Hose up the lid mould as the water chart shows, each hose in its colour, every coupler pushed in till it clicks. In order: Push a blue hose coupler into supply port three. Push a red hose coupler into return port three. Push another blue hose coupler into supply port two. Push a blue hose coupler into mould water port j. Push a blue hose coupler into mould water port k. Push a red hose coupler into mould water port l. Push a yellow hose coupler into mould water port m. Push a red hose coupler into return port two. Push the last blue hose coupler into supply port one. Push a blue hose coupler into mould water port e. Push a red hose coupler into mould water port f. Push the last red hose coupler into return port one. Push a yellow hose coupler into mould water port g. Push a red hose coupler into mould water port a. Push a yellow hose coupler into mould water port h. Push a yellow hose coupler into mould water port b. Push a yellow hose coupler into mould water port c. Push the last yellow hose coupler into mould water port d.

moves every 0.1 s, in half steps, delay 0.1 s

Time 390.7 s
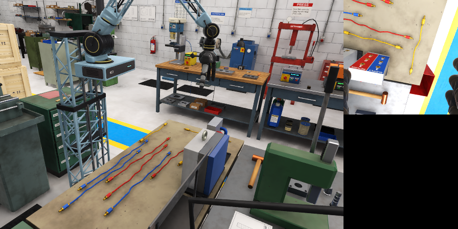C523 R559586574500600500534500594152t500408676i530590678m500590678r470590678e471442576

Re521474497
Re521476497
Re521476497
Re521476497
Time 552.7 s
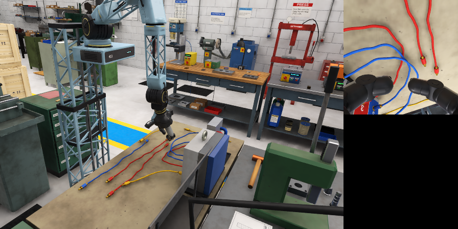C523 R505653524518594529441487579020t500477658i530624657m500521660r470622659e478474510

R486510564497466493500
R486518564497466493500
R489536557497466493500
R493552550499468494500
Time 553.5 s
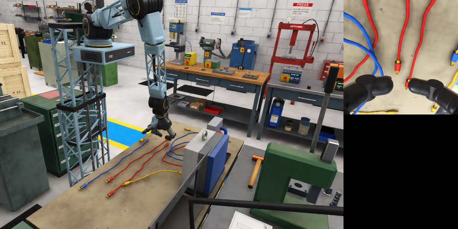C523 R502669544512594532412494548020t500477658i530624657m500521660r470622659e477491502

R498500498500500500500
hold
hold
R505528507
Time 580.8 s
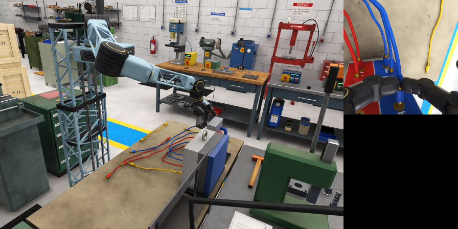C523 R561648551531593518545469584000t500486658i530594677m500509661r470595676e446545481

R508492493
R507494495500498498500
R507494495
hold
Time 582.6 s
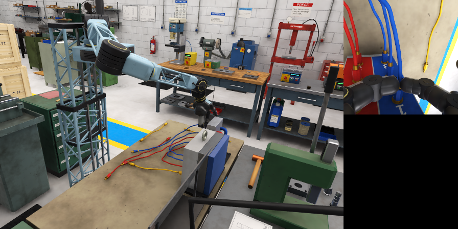C523 R563647550530593520541469586000t500486659i530594677m500509661r470595676e448543482

R502498500e496504499
R500498502t500506495i500508496m500491493r500508496e498502500
Rt500498498i500517491m500502497r500517491
Rt500492500i500528482m500511499r500522487
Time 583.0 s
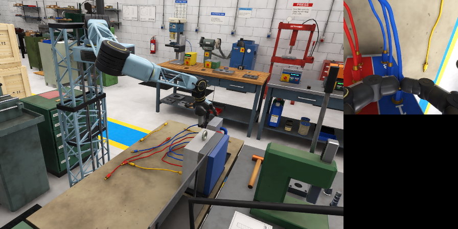C523 R563647550530593519541469586000t500486659i530595676m500509661r470596676e447544481

Rt500491501i500523484m500512500r500522485
Rt500492500i500513490m500511501r500515489
R500500500i500506495m500505501r500509492
Rt500499499m500501500
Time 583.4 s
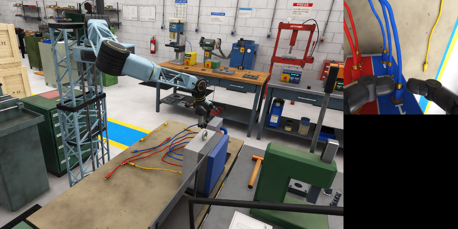C523 R563647550530593520541469586018t500478659i530622659m500520660r470621660e447544481

R498496502
R487474505r500503497
R471452510500502500500r500503497e482470488
R449452507498516502500r500503497e465472482
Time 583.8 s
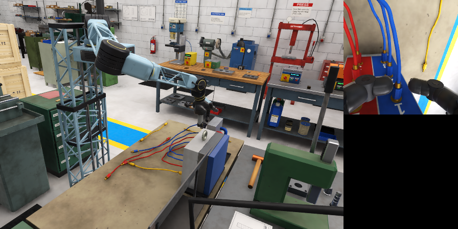C523 R562644550531593519541469586021t500477657i530625657m500521660r470620661e446542481

R432464501496530501500e451480479
R427482498496536501500r500503497e451496483
R427496496496538501500r500506494e452506485
R433502495495538503500e459514489
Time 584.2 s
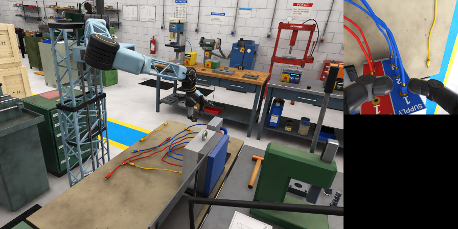C523 R549636551533594511556471577020t500477657i530625657m500521660r470618663e437538477

R438504494495536503500e466522495
R442506493495536503500e474524498
R443508491495538503500e476526499
R444508494495538505500e482528500
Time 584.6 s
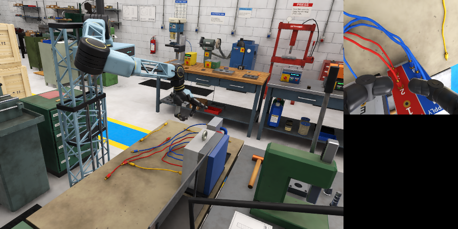C523 R535637549534594498576474559020t500477657i530625657m500521660r470619662e428543475

R446508494495536505500
R448510493495536505500
R448510493497538505500
R450510493497538505500e492532507
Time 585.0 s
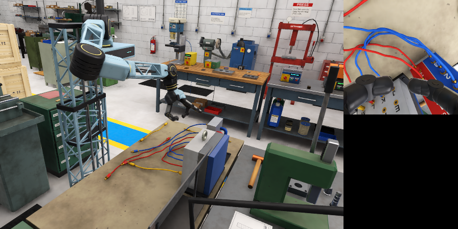C523 R523639547530594486590477536020t500477657i530625657m500521660r470619662e423548475

R450510493494538507500e494536507
R450510493496538507500e494534509
R450510493496538507500e492530507
R450512493496536507500e492534508
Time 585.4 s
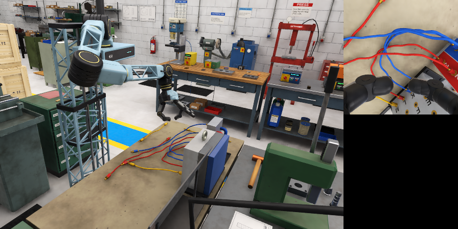C523 R512640545521595476598480508020t500477657i530625657m500521660r470619662e420556477

R451512491496536507500
R450514493498538508500
R450514493498538508500e498508502
R450514493498538508500e513476495
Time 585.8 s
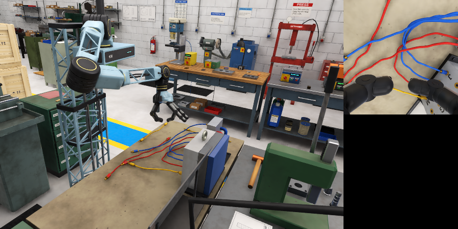C523 R500643543510595470597484481020t500477657i530625657m500521660r470619662e417562478

R450514493498538508500e519460490
R448516493500536508500e501480494
R446518492500536508500e489490493
R444520492501538506500e489484493
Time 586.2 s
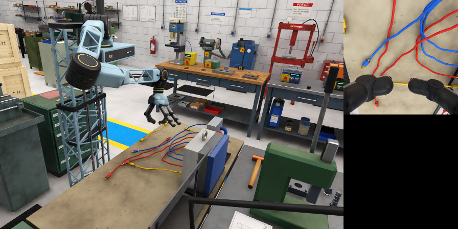C523 R489646542497595468588487454020t500477657i530625657m500521660r470619662e417558477

R447524490501538506500e476500497
R448532493502538509500e460528503
R450540493503538507500e469516501
R461556493503536507500e488504499
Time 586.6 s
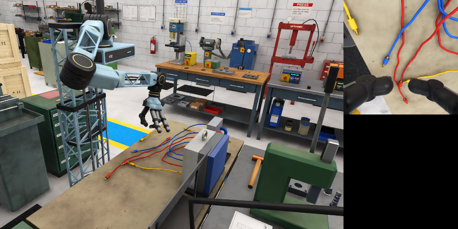C523 R477651540484594471572491431020t500477657i530625657m500521660r470619662e411559476

R473566492503536507500e486524507
R485568495503530505500r500503497e483540513
R490562498502520502500e498526510
R496538499r500506495e508504502
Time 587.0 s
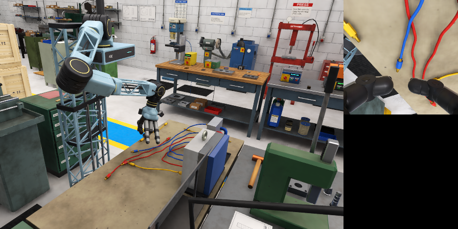C523 R470665538473594478551495414020t500477657i530625657m500521660r470619662e408564478

R502512500500502500500
hold
hold
R481520485500502500500
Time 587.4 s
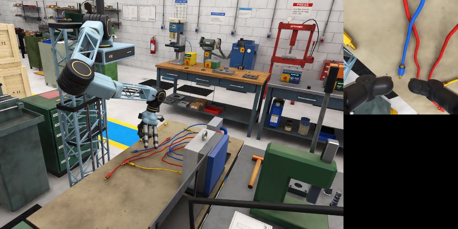C523 R469670538472594479548495412020t500477657i530625657m500521660r470623658e409565478

R463540471500506500500
R461552471500506498500e452510502
R470554477500504498500e462518506
R484548488e484518507
